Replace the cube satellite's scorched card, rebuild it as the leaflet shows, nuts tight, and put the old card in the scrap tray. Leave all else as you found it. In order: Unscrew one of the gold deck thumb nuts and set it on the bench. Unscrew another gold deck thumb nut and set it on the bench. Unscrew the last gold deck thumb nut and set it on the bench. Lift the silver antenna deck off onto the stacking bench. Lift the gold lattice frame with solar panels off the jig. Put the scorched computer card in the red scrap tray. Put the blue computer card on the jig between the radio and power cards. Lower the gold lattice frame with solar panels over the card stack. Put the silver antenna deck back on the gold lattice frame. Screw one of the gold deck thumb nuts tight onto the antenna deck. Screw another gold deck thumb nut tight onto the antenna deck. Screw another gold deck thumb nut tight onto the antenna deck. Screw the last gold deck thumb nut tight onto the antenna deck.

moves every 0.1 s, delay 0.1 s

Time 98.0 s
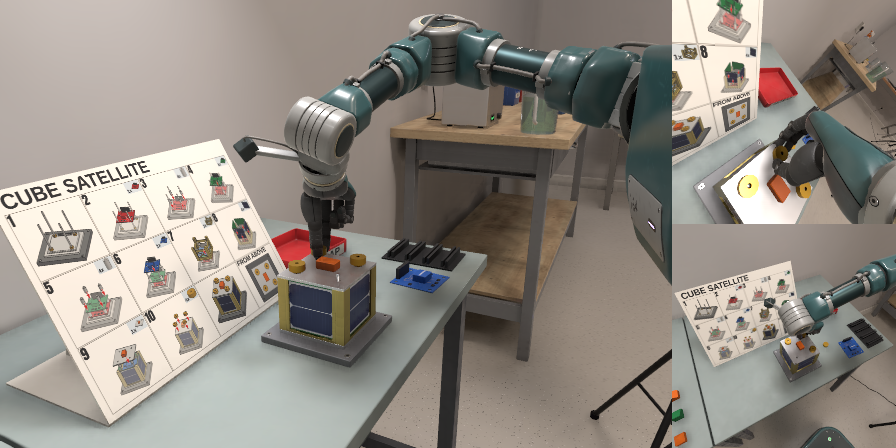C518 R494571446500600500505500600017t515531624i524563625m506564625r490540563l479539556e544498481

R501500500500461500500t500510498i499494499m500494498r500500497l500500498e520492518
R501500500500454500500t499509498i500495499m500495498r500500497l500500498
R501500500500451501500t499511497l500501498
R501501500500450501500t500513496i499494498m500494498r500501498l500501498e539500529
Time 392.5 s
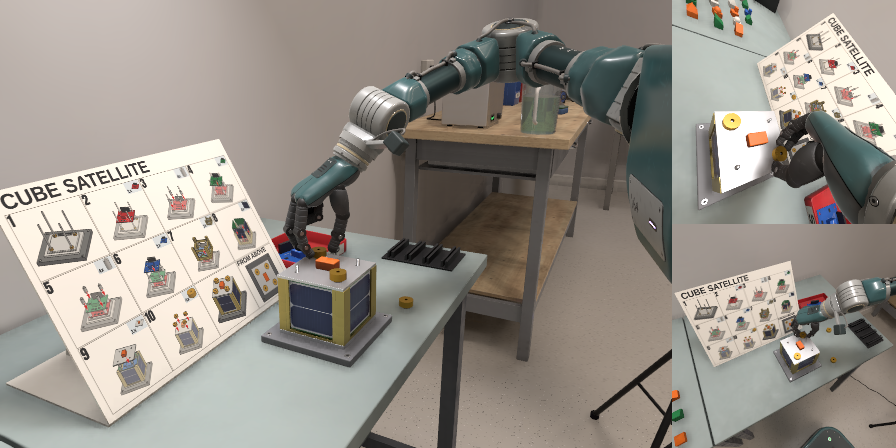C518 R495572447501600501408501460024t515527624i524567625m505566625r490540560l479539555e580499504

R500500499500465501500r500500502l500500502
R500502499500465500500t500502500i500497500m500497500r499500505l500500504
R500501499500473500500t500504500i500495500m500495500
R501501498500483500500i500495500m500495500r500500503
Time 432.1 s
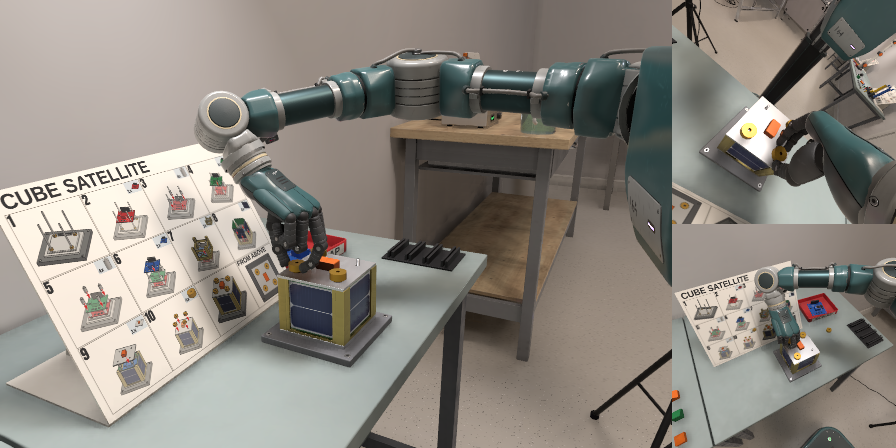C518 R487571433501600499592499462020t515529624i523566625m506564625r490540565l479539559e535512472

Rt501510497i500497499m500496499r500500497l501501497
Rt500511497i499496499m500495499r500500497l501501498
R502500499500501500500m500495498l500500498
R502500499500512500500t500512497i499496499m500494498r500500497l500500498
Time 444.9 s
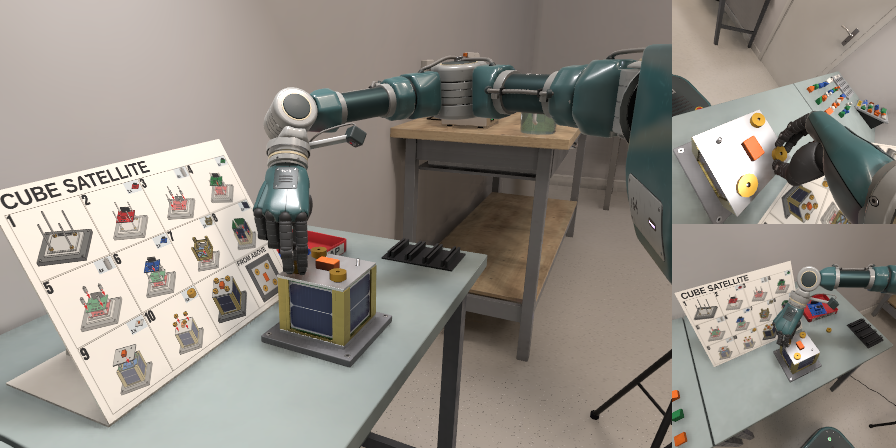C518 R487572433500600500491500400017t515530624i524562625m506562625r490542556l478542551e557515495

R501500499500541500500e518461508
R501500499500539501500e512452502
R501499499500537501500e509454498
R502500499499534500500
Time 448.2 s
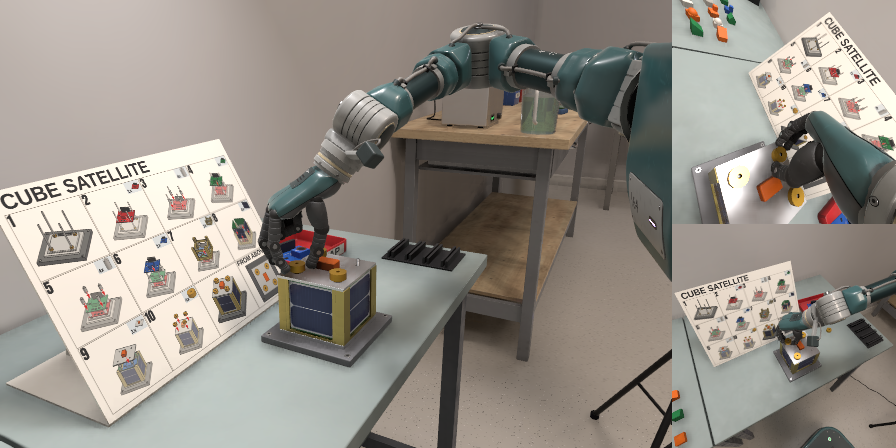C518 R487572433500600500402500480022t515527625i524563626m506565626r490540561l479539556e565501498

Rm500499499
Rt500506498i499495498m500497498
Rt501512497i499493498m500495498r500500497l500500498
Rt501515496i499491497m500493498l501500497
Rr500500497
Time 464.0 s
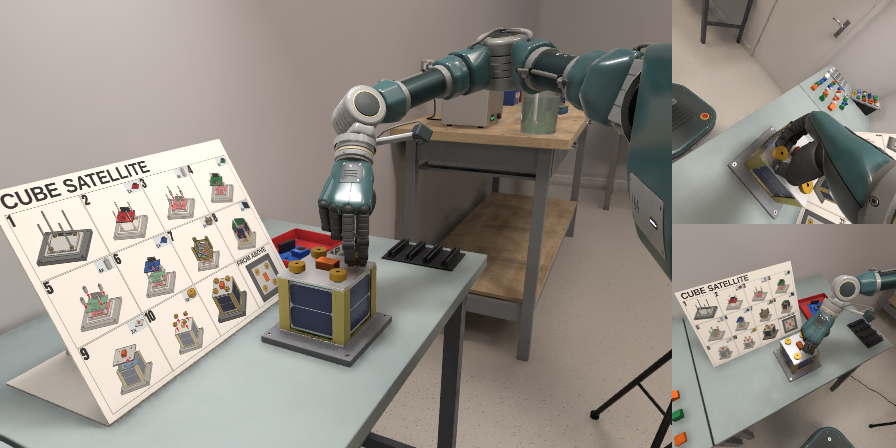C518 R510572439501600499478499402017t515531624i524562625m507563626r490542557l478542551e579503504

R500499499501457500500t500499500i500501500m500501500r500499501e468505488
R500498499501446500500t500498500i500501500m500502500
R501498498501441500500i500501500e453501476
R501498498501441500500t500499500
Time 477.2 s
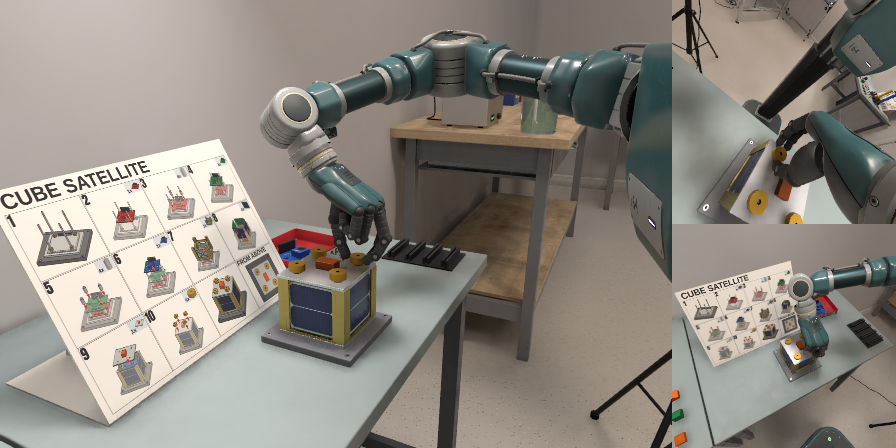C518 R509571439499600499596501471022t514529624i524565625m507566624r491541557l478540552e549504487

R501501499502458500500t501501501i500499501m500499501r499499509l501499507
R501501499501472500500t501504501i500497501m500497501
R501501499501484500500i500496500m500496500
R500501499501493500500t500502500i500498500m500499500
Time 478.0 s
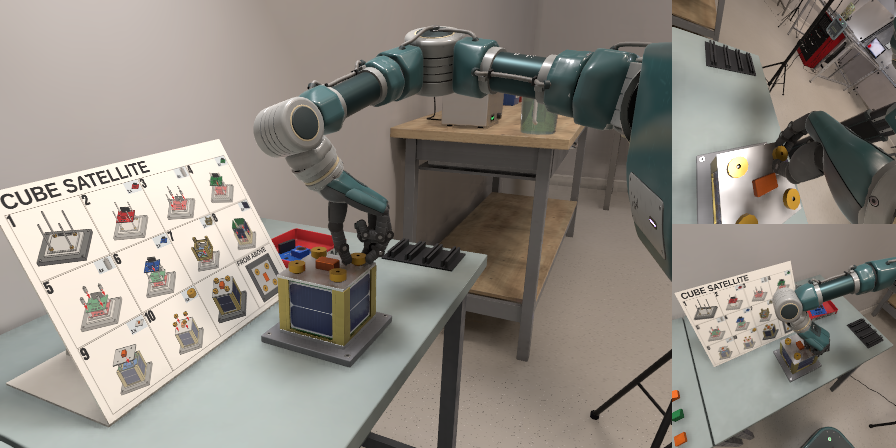C518 R509571439500600500594500535017t515531625i524564626m507564625r490540565l479539559e542503480

R501500499500507500500r500500497
R501499499500520500500l501501498e504502505
R501499499500534500500r500500497l500500498
R501500499500543500500e514503515
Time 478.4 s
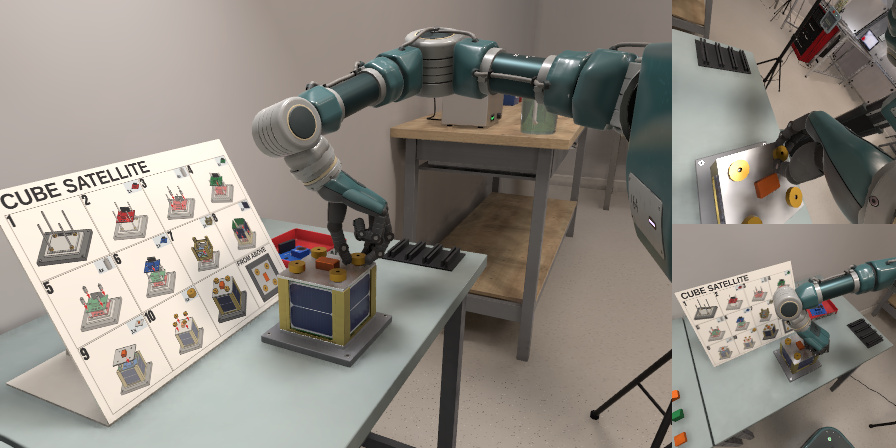C518 R509572439500600500597500524016t515532624i524563625m506563624r490540561l479539556e543503481

R501500499499548500500r500501497l500500498
R501499499499549500500e523504522
R501500499499549500500
R501500499500549500500i498493498m501495499r500501498l500501498e532501525
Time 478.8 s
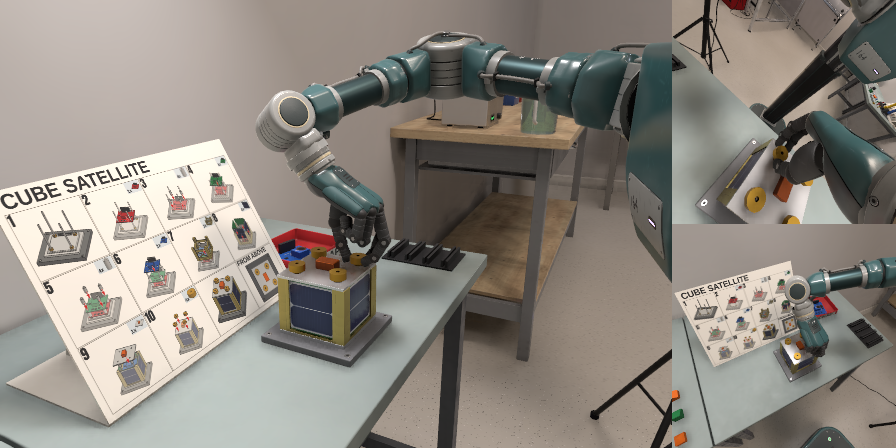C518 R509572439500600500592500461016t514532624i524563625m506563624r490541558l479540553e550505488

R501500499500550500500
R501500499500549500500e538499524
R501500499499549500500t502513496r499501499l500501499
R501500499499549501500e541497520
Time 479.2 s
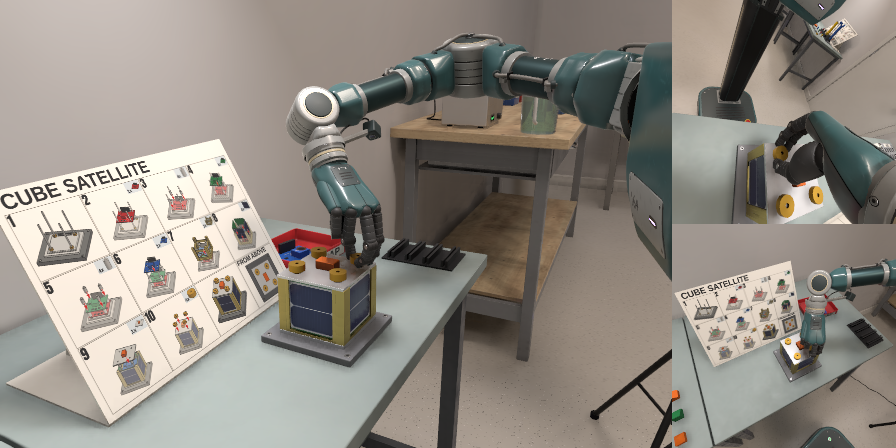C518 R510572439500600501546500411016t514532624i524563625m507563625r490542556l478541551e563505498

R501500499499547501500
R500500499500542500500
R500500499t501507498i499496499m500497499
R500499499500494500500t500499500i500499500m500499500
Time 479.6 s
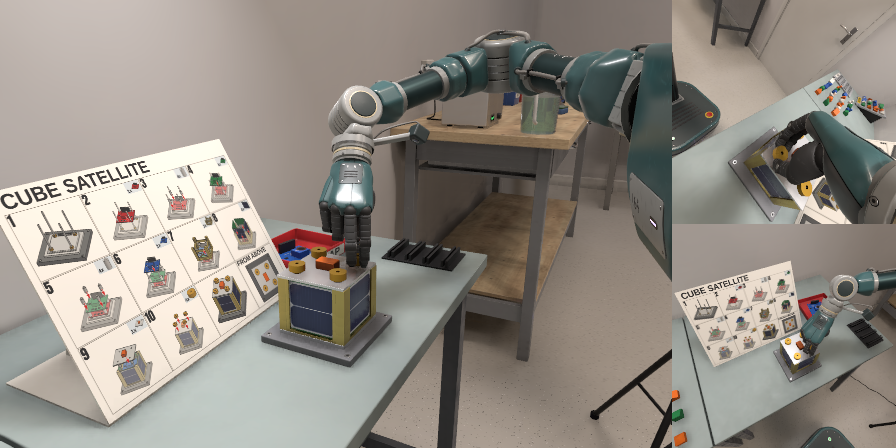C518 R510572439500600500484500401016t515532624i524563625m507563625r490542556l478541551e578504504

R500499499500468501500i500501500m500501500e478502492
R500499499500451500500t500499500i500502500m500502500
R501498498501444500500t500498500i500502500m500503500
R501497498501441500500e454502475
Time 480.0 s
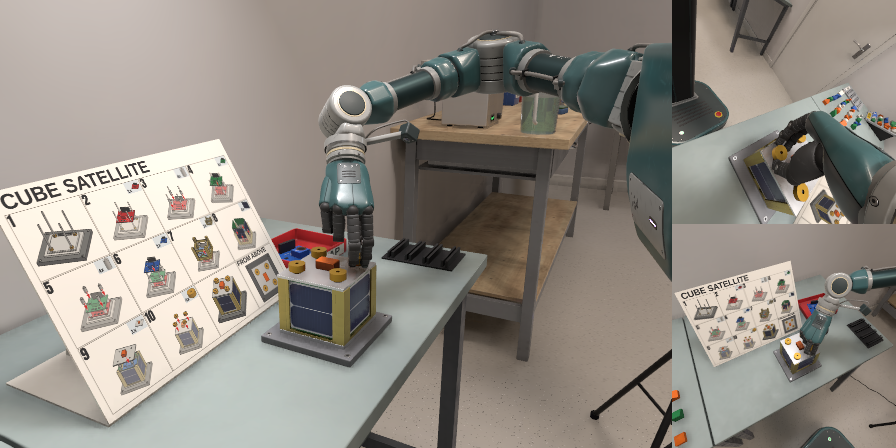C518 R509572439500600500515500401020t515530624i524565626m507565625r490542556l478541551e571504502

R501497498501441500500t500498500
R500498498501441500500t500498500r500498502l500499501e457497469
R500499498501441500500r500498503
R501499498501441500500i499500500r500499506l501498505e469496472
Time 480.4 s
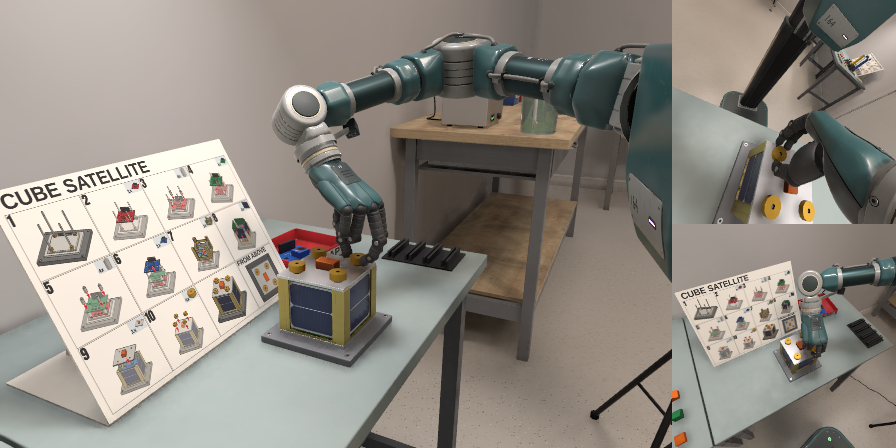C518 R509571439499600500582500443024t515528624i524567626m506567625r490542556l478541551e554505491

R501500498501445500500l501499504
R501501498502453500500r500500503e482493480
R501502499502466500500t500505500i500494500m500495500r500500505l500500505
R501501499501478500500
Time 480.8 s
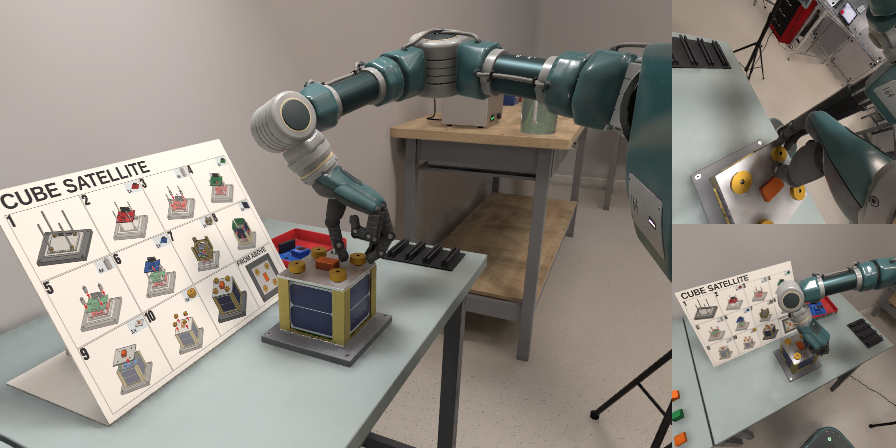C518 R509571439500600499599500515024t515527624i524567626m506567625r490541562l478539555e544503482

R500501499500496500500t500505500m500495500
R500500499500516500500t500504499i499497499m500499499l501500500
R500500500500533500500t501509497i499495498m500497498r500500498l501500498e508505510
R501501500500543500500t502514495i499493497m499494497r500500497l501500497
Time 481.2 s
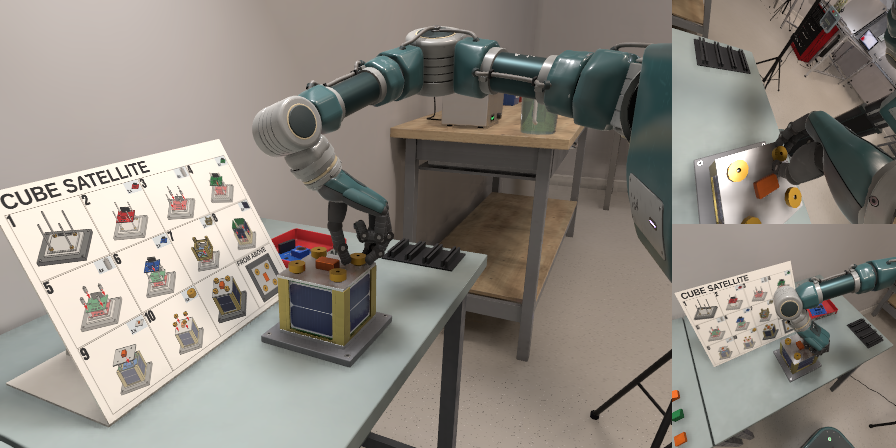C518 R509571439500600500597500524019t515530625i524563626m507564626r490541566l478539560e543503481

R501500499500548500500r500500497e517504518
R501500499500550500500t502511497r500500497l501500497
R501500499500550500500t501509498i499495499r500500497e527501523
R501500499499549500500t501508498r500500497l500500498
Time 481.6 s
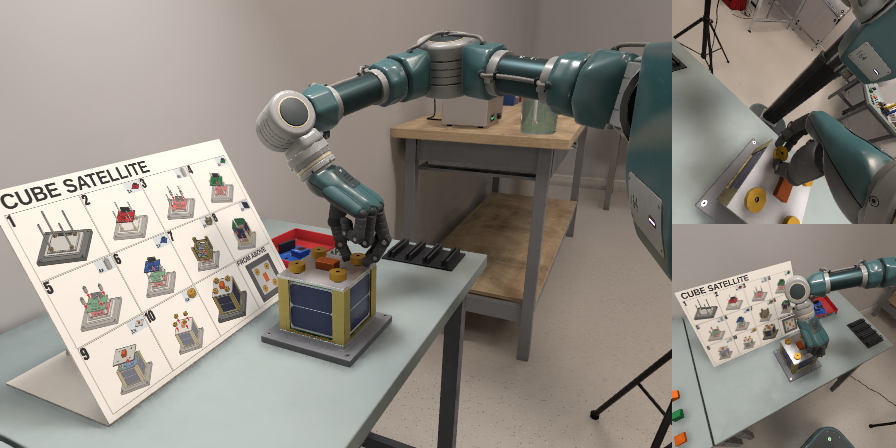C518 R509572439500600500592500461016t515531624i524562625m506564625r490540563l479539556e550505488

R500500499500549500500t501510498r500500497l500500498
R500500499500549500500t501511497i499494498m500494498l500501498e537502524
R500500499500549501500t501510497r500501497l500501498
R500500499499549501500t501511497l500501498e541497520
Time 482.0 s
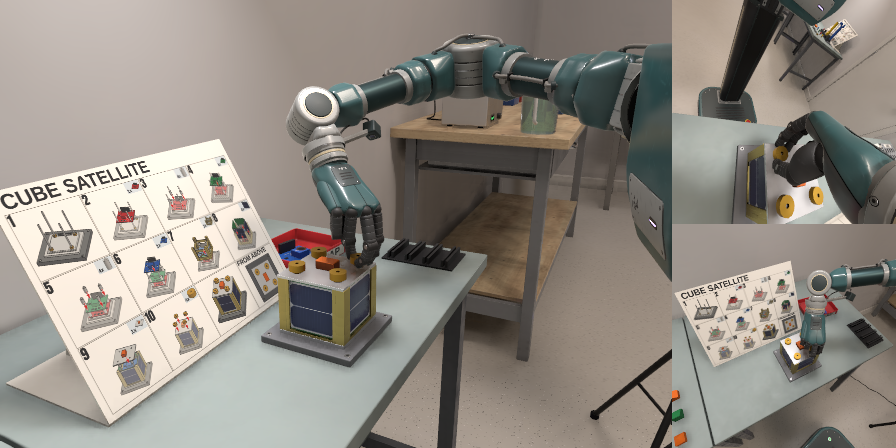C518 R510572439501600501546500411016t515531624i524562625m506564625r490540559l479540553e563506498

R500500500499547501500t501512497i498493498m500493498
R500500500499543500500t501513496r500501499l500501499
R500500499499523500500t501506498i499496499m500496498
R500500499500494500500t500499500i500499500m500500499r500500501l500500501e496501499
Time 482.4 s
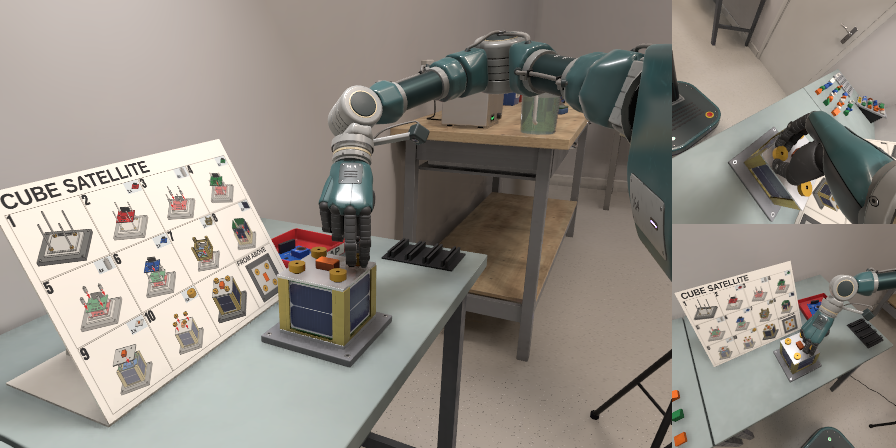C518 R510572439500600500483500401016t515532624i524562625m506564625r490541557l478541551e578504504

R499499499501467500500i500501500m500501500r500499501
R499498499501451501500t500498500i500501500m500501500e463502485
R500498498500443501500t499498500i500501499m500502500
R501497498500441500500e453500474
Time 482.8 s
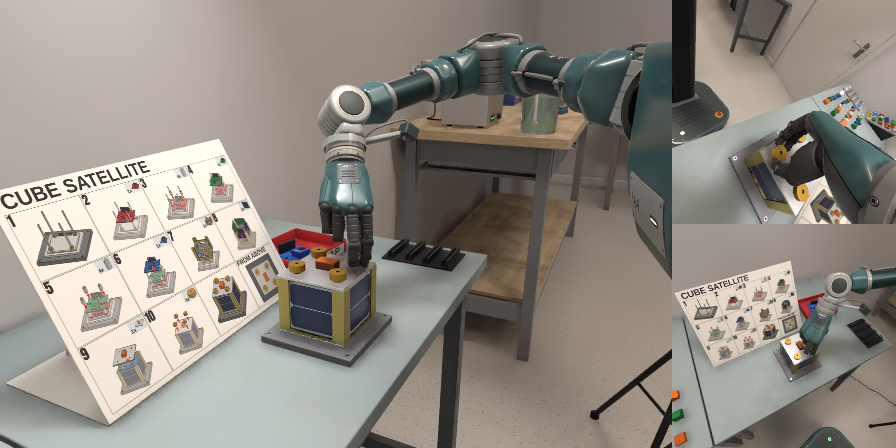C518 R509572439500600500514500401020t516530624i524565626m506565625r490541558l478541552e571505502

R502498498501440499500m500501500
R501498498501440500500e459496470
R501499497501440500500
R501499498501441500500e469496472
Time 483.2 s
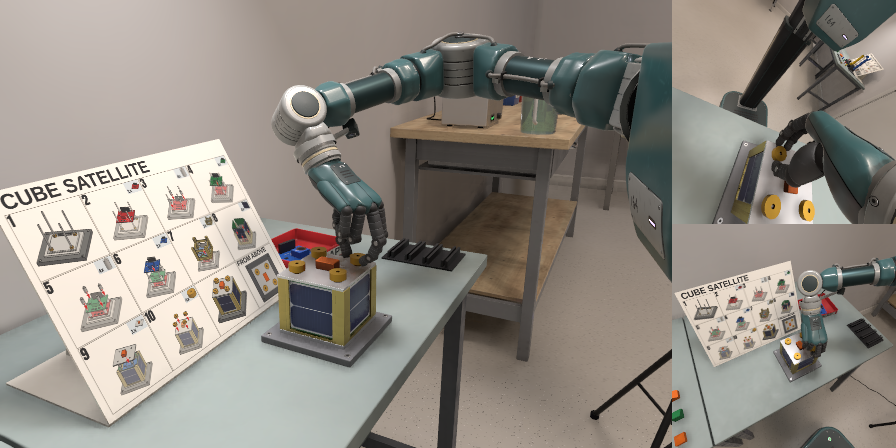C518 R509571439499600499582500443023t515528624i524565625m506567625r490541558l478541552e554505491

R501500498501445500500
R501501499502453500500i500501500r500500503l501498502
R501502499502465500500t500504500i499496500m500496500r500499508l501498507e488498487
R501501499501478499500
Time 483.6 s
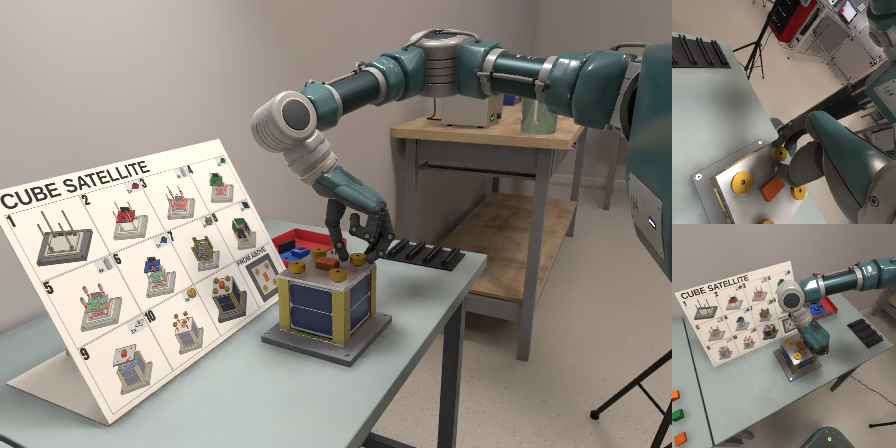C518 R509571439499600499599501514023t515528624i524566625m506567625r490541559l478540553e544504483

R501501498500488499500t500504500m500496500
Rt500502499i500499499m500499499
Rt500508498i499497499m500498499r500501498l500501499
R500500499t501513496i499495498m500495498r500500497l501500497
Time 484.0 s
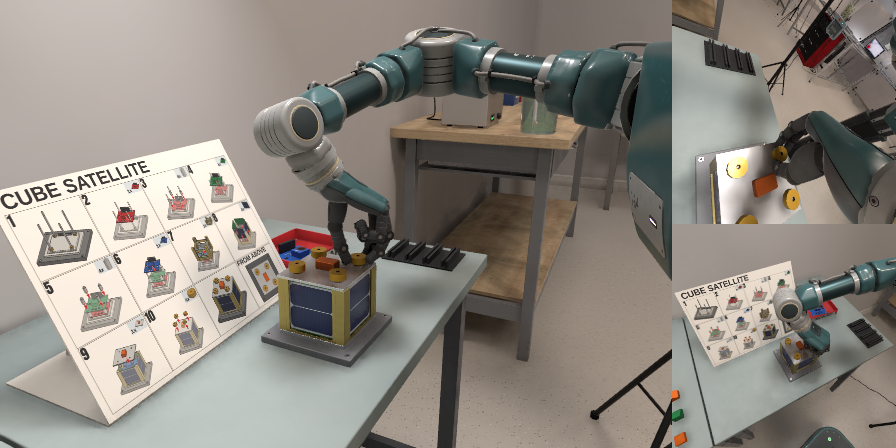C518 R509572439501600499594500535019t515530624i524564625m506564625r490540566l479539559e542503481

Rt501513496i499494498r500500497l501500497
Ri499493498m500494498r500500497l501500498
Rr500500497l500500498
Rr500500497l500500498
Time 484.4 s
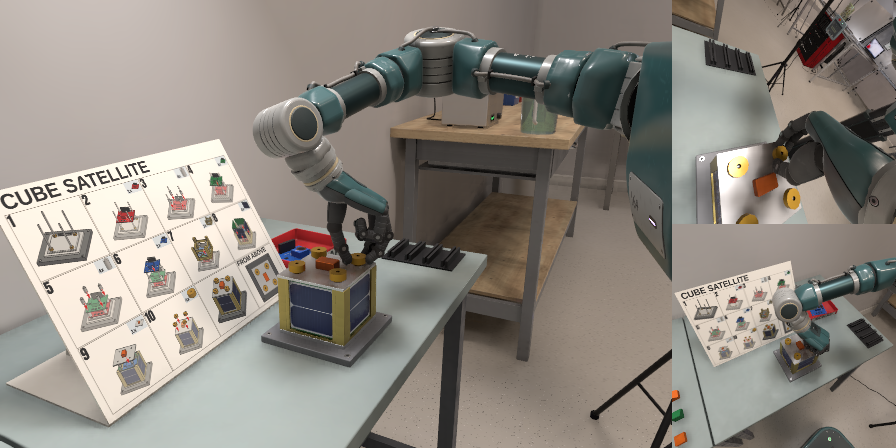C518 R509572439501600499594500535016t515532624i524563625m506563625r490540562l479539556e542503480

R501500499r500500497l500500498
hold
Rr500501498l500501498
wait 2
R501500500501513501500r499501499l500501499
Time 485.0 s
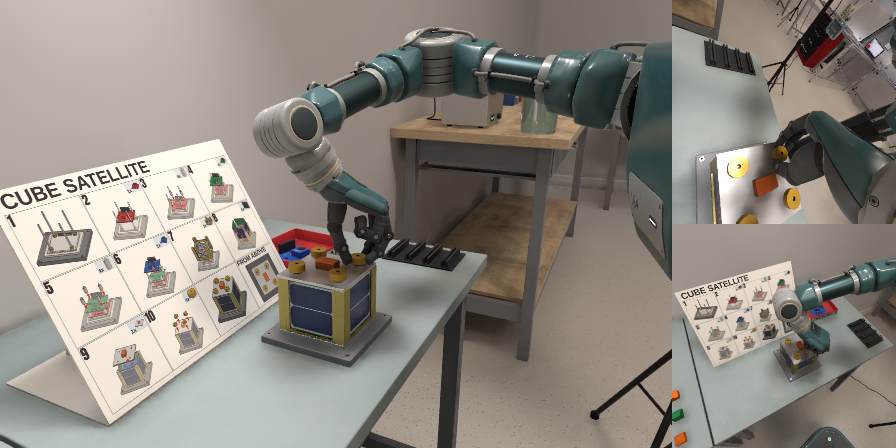C518 R509572439501600500594500535016t515532624i524563625m506563625r491541558l479540552e542503480

R501500500501528501500e507502508
R501500500500541500500
R501500499499546500500i499495499r500501499l500501499e516505517
R501500499499549500500
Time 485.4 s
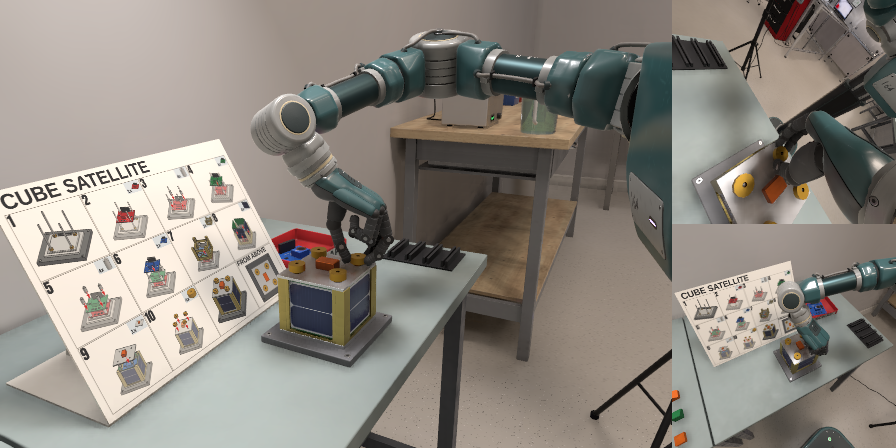C518 R509572439500600500600500495016t514531624i524563625m506563625r490541557l478541551e545504483

R501500500499549500500e524503522
R501500500499550500500
R501500499500550500500
R501500499500550500500e536500524
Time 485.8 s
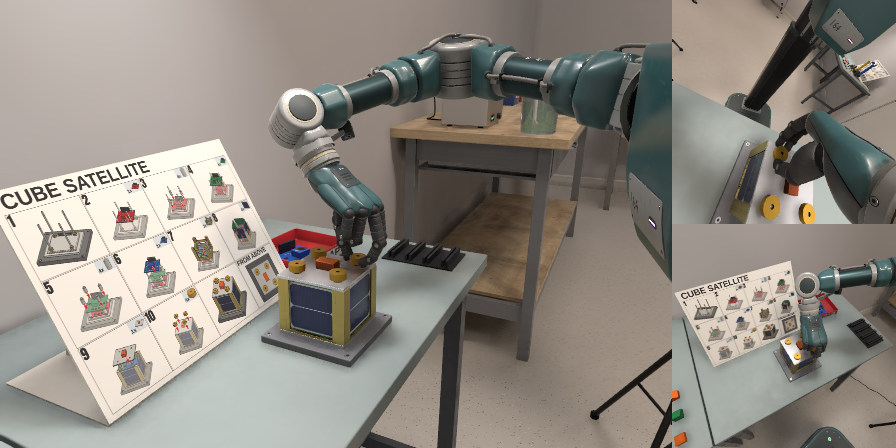C518 R509572439500600500574500433016t514532624i524563625m506563625r490542556l478542551e554505492

R501500500500549500500
R501500500500549501500
R501500500499549501500e541498519
R501500500499545501500
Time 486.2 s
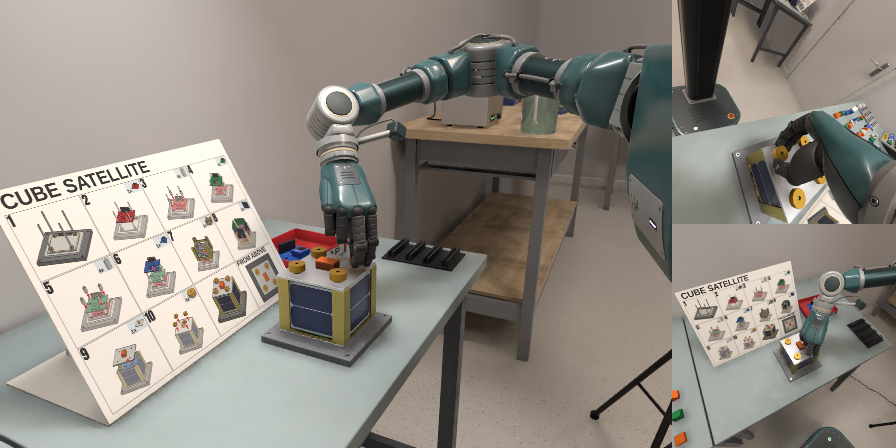C518 R510572439501600501514500401016t515532624i524563625m506564625r490542556l478542551e569506501

R501500499499536501500t502509498i499495499m500495499r500501500
R500500499500509501500t500503499i500498499m500498499
R500500499501480501500t500499500i500501500m500500499r500499500e486500495
R500500499501457500500t500498500m500501500r500499500
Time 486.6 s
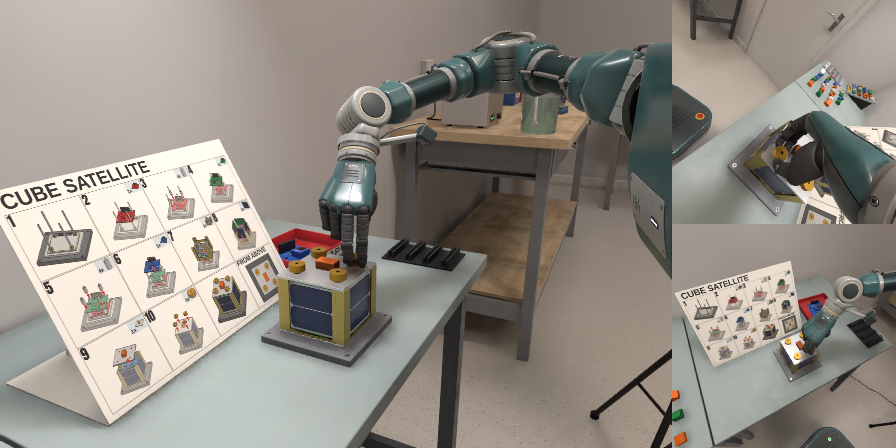C518 R510572439500600500482500402018t515532624i524564625m506564625r490543556l478542551e580505505

R500498499501447500500t499498500i500501500m500502500
R501498498501442500500m500501500e454503477
R501497498501441500500
R501497497501441500500e457497471
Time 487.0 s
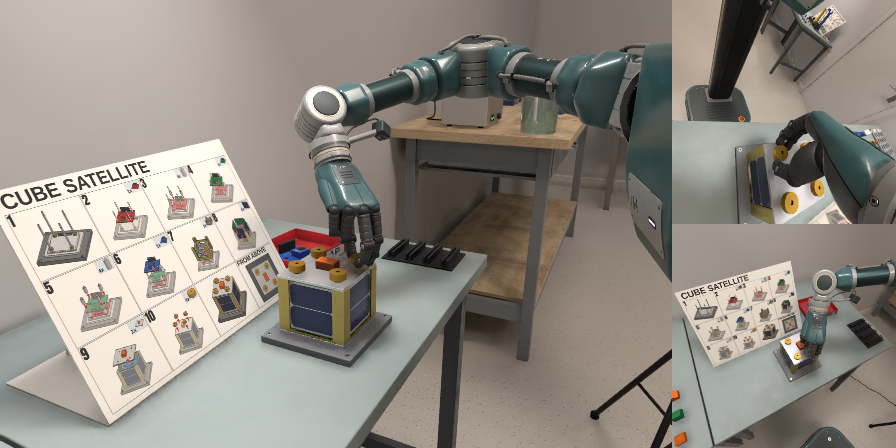C518 R509572439500600500553500415022t514530624i524566625m506566625r490542556l478542551e564506499

R501499498501441500500
R500499498501441500500e466496471
R501500498501442500500
R501500498501449500500e479494478
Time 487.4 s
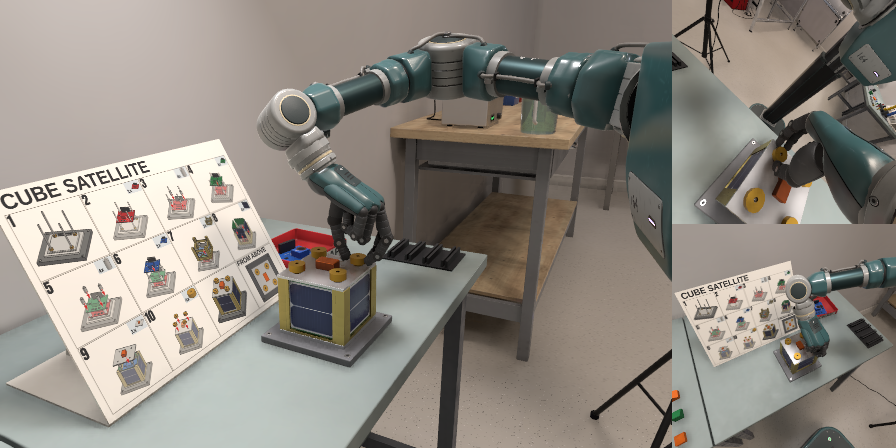C518 R509571439500600499598500480022t514529624i524566625m506566625r490542556l478542551e549505488

R501501498501458500500t501501500i499497500m500498500r500498510l501497509
R500501499501472500500t501499500i499495500m500496500
R501501499501486500500m500496500
R501501499501506501500i500499500m500498500
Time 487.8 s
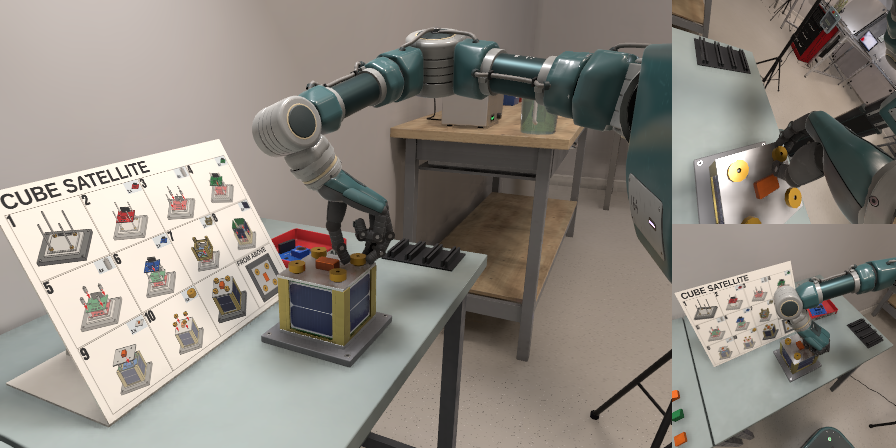C518 R509572439501600499595500531020t515528624i524563626m506564625r490540565l479539559e543504481

R500501499501525501500t500506499i500498499r500501500e505502506
R500500500500539500500t501511498i499496499m500498499r500500497l500500498
R500500499500546500500t501514497i499494498m500495498l501500497e516504517
R501500499499549500500t501511497i499494498m500493497r500500497
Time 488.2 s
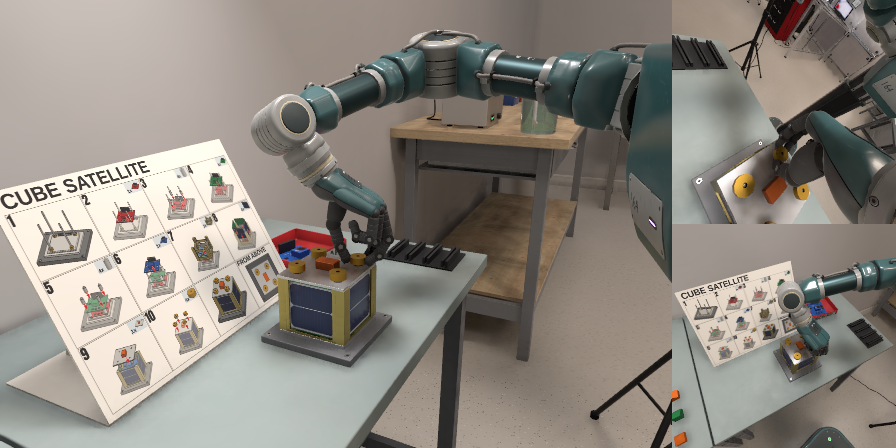C518 R509572439500600500600500495017t515531624i524562625m506564625r490540564l479539558e545504483

R501500499500550500500t501512497i499492498m499492497r500500497l501501497e524503522
R501500499499549500500i499493498r500500497
R500499499500549500500r500500497l500500498e534501525
R500500500499549500500m500492497r500500497l500500498
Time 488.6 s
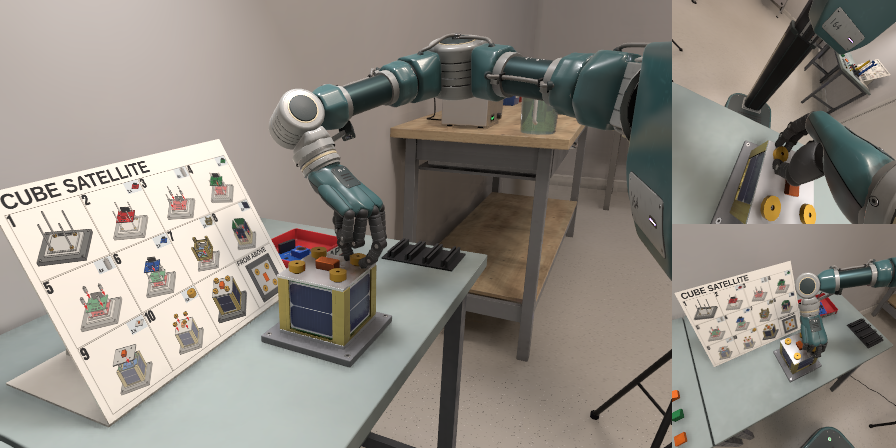C518 R510572439500600500574500433016t515531624i524561625m506563625r490540561l479540555e554506492

R500500500500549500500e539498523
R500500500500549501500r500501498l500501498
R500500500500549501500
R500500500499545501500e537497515
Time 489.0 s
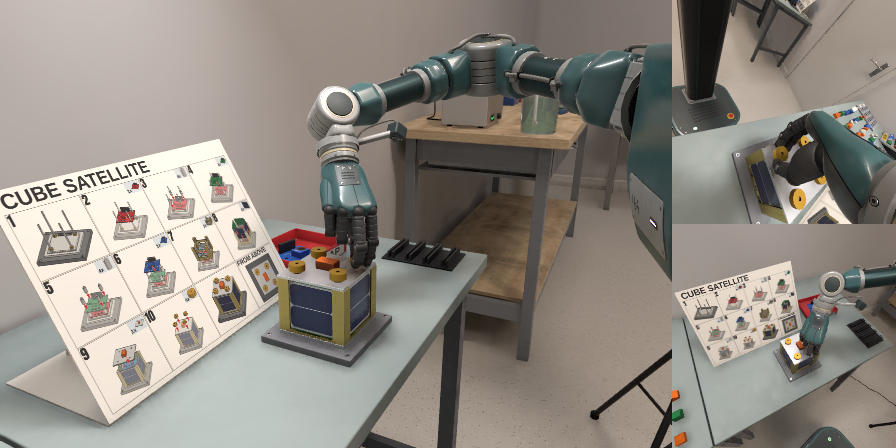C518 R510572439500600500514500401016t515531624i524562625m506564625r491540558l479540552e569505501

R500500500499536501500t501509498i499495499m500494498
R500500500500509500500t500503499i500498499m500498499
R500499500501480500500t500499500i500501500m500501500
R499499499501457500500t500498500e468503488
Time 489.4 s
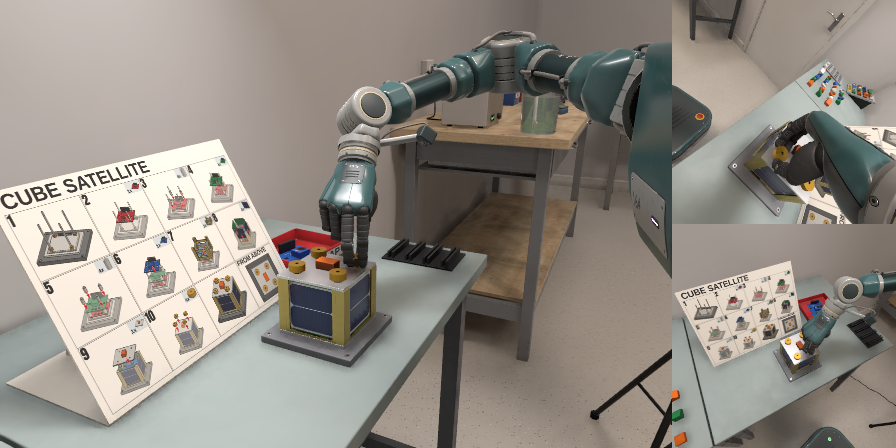C518 R510572439500600499482500402018t516531624i524563626m506565625r491541557l479541552e579504505

R500498499501446501500t499498500i500501500m500501500
R501498498501440501500t499498500m500502500e453500476
R502498498501440500500t500499500
R501498498501440500500e455499470
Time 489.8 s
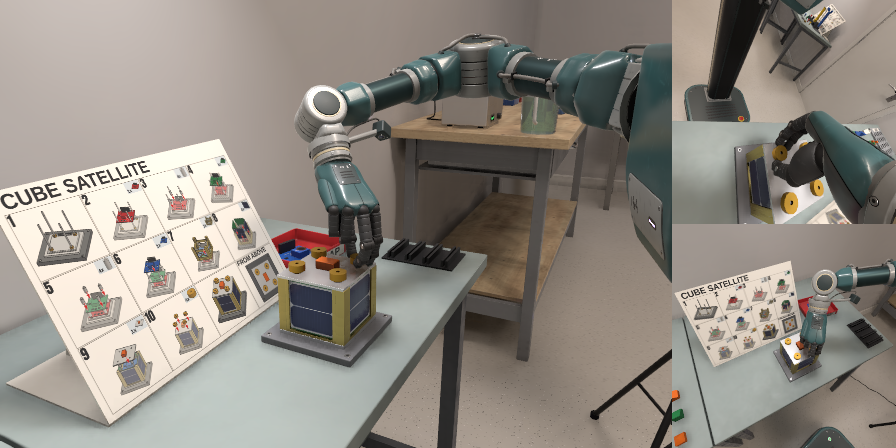C518 R509572439499600500552500415022t515529624i525565626m506567626r491541557l479541552e565506499

R501499498501440500500i499502500r500500502l500499501
R501499498501440500500e466496471
R501500498501441499500l500500502
R500500499502448500500t500499501r500499503l500500503e478496478
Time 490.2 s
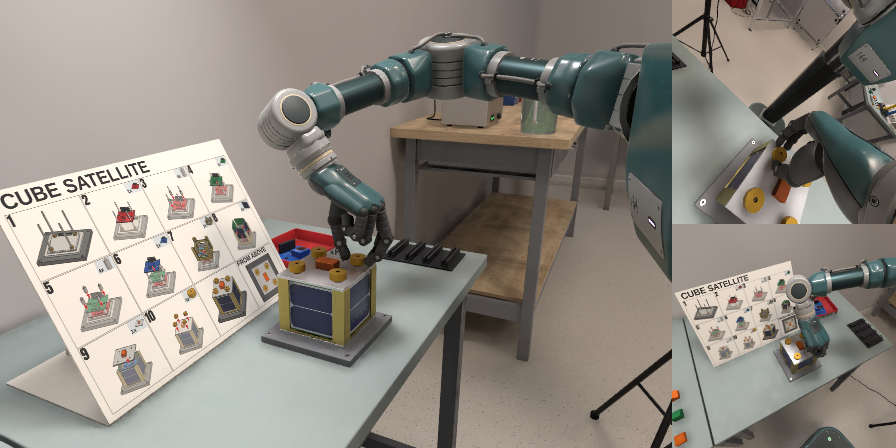C518 R509571439499600499598500480023t515528624i524567626m506567625r491541559l479540553e549505488

R501501499502458500500t500501501i500496500m500497500r499500507l500499506
R501501499501472500500t500499500i500494500m500495500
R501501499501483500500m500495500e495499494
R500501499501492500500t500505499i500498499m500499499
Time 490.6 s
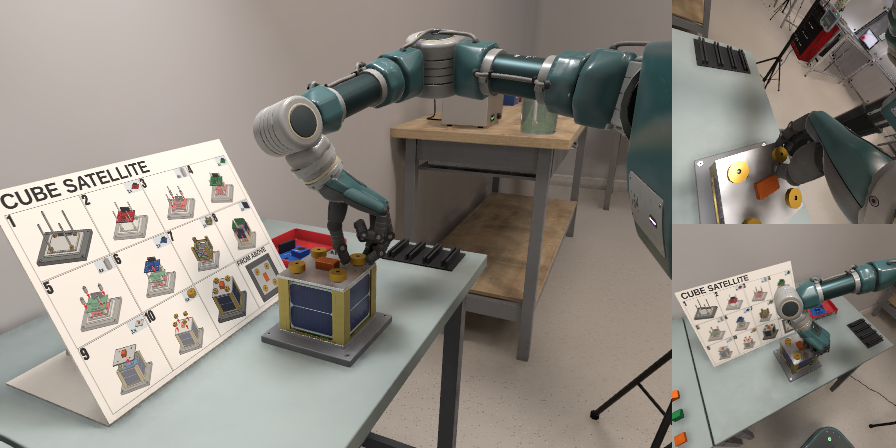C518 R509572439500600499595500531020t515528625i524563626m506564626r490540566l478539559e543504482

Rt500511498i499496498m500498498r500500498l501501499
Rt501516496i499494497m500495497r500500497l501501497
Ri499493498m500494498
Rt501508498i499495499m500496499r500500497l501500498
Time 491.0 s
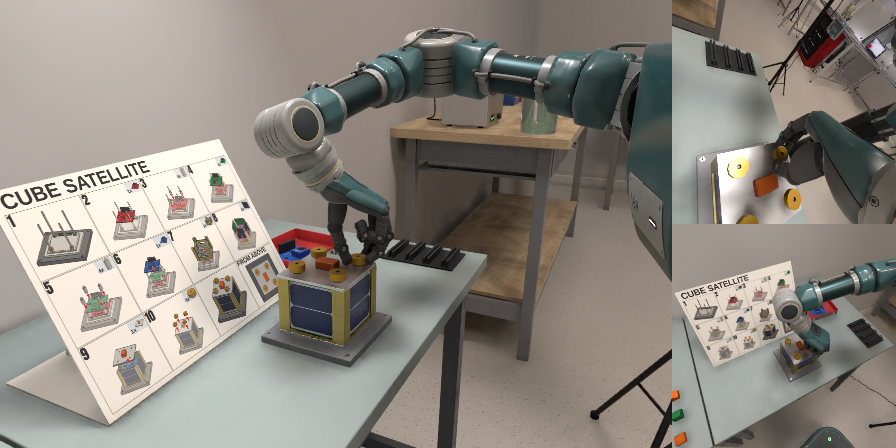C518 R509572439500600500594500535017t515531624i524562625m506564625r490541564l479540557e542504481

R501499499500508500500r500500497l501500498
R501500499500521500500l500500498e504502505
R501500499500534500500r500500497l500500498
R501500499500542500500e514504515
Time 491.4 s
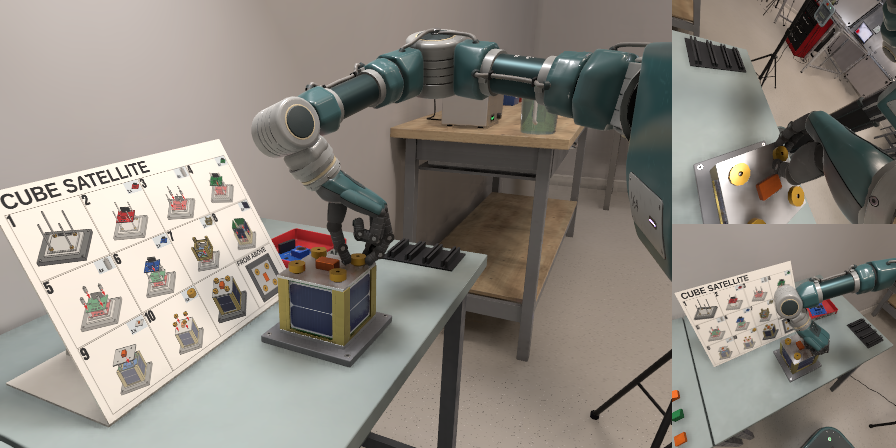C518 R509572439500600500598500517017t515531624i524563625m506564625r490540561l479540555e543504481

R501500499499547500500r500501497l500501498
R501500499499549500500t501509497l500501498e522504521
R501500500499550500500t501511497i499494498m500495498r500501498l500501498
R501500499500549500500t502512497m500494498r500501498
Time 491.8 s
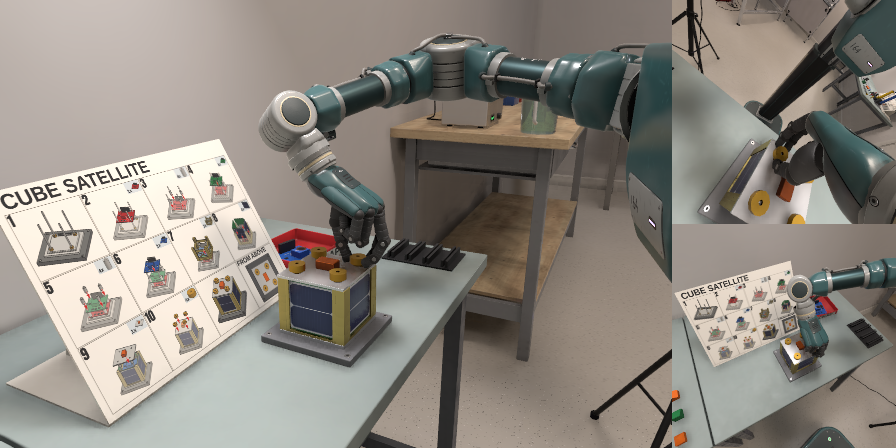C518 R509572439500600500589500454017t515531624i524563625m506564625r490541558l478541552e550506488

R501500499500549500500t502513497i499493498l500501499e535502525
R500500499500549500500r500501499
R501500500499550501500t502513496r500501499e540497522
R501500500499549501500m499494497
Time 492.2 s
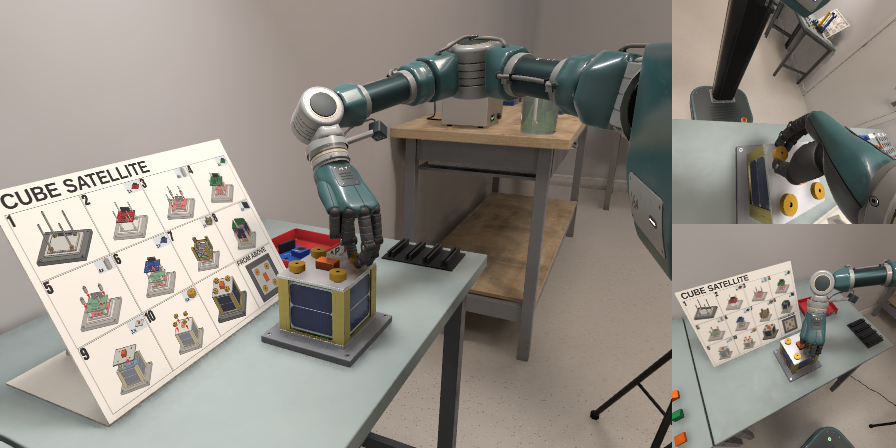C518 R510572439501600500539500408016t515532624i524563625m507563625r490542556l478542551e563506498

R501500500500547501500t501511497i498494498
R500500499500542500500t501512496i498493497
R500500499t501506498i499496499m500497499
R500499499500494500500t500499500i500499500m501500500e495499498
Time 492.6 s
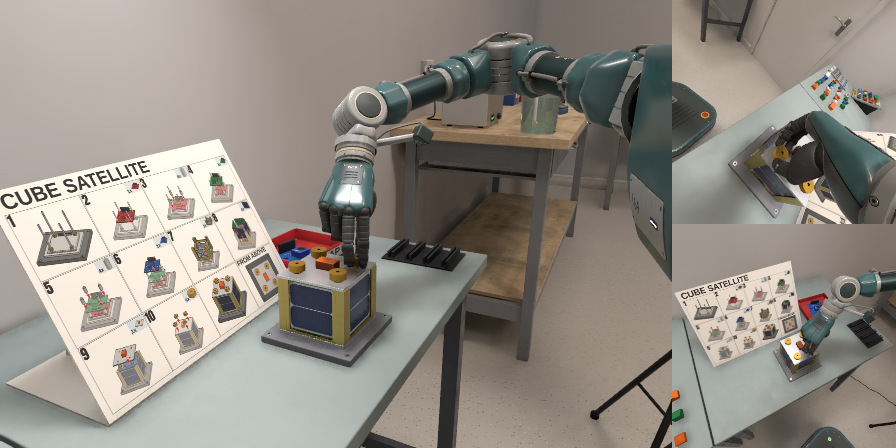C518 R510572439500600500478500402016t515532624i524563625m506563624r490543556l478542551e578505504

R500499499500467500500i500501500m501501500
R500499499500451500500t500498500i500501500m500502500e463502485
R501498498500444500500t500498500i500501500m500502500
R501497498501441501500t500498500i500501500m500502500
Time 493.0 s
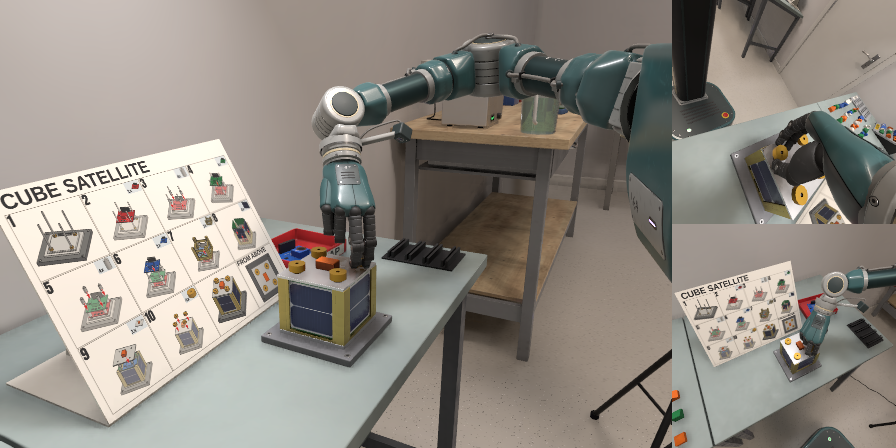C518 R509572439500600500524500403021t516530624i525566626m506566625r490543556l478542551e571506502

R501498498501441500500i500501500m500501500e455501472
R501499498501441500500m500499500
R500499498501441500500t500499500m500499500r500499502l500499501e463495470
R501499498501441500500t499499500r500498506l501498505
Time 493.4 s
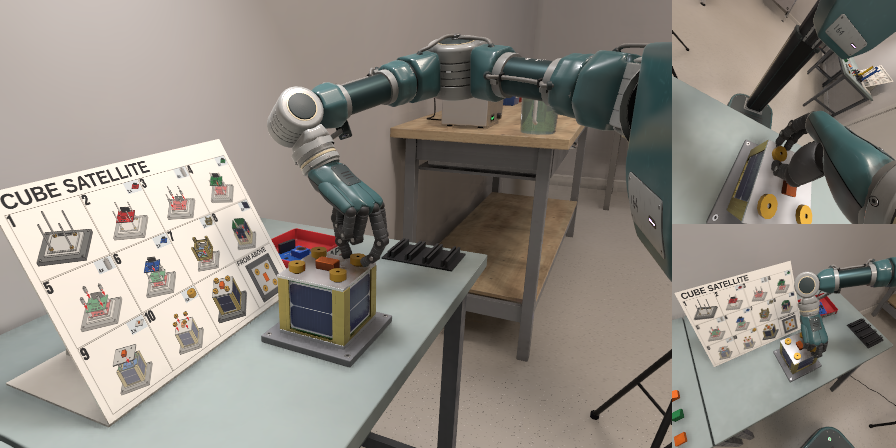C518 R509571439499600499588500452023t516528624i525567626m506567625r490543556l478542551e554506492

R501499499502445500500i499500500e475493475
R501501498502453500500l500499503
R500501499501465500500t500504500i499494499m500496500r500500505l500499505
R501502499501478500500e493494491
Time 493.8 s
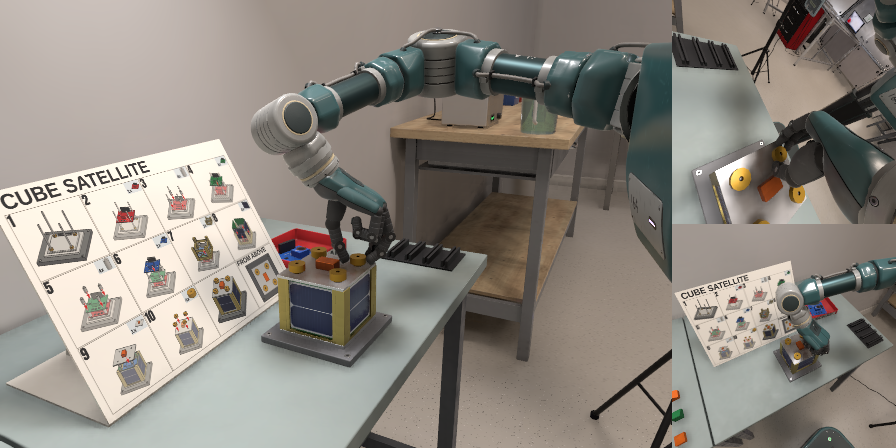C518 R509571439500600500598500521023t515528624i524566626m506566625r490541562l478540556e544504482

R501501499501496500500t500504500i500495500m500495500e497488494
R501500499501516500500i500499500m500500499e502491500
R500500499500533500500t501509498i499497499m500498499r500500499l501501498
R500500500500543500500t502514496i499495498m500495498r500500497e514505516
